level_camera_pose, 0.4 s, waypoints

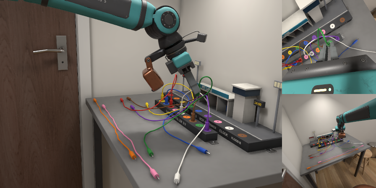R 170 196 830, 49 87 1, 2 0 -100, 10. Camera 342, 0 25 97, 100 -1 0
R542549457549587501502500400010

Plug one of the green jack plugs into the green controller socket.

R545568458553585501502500400000
